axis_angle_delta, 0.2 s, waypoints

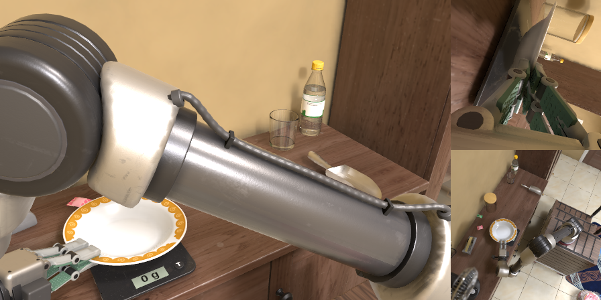R 553 -521 72, -87 -41 -27, -25 -12 96, 3. Camera 614 39 570, -45 -74 -50, -86 51 1

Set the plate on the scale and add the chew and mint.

position: 0.1 -0.1 -1.1; rotation: -0.74 0.31 0.60 0.2; gripper: 0.0
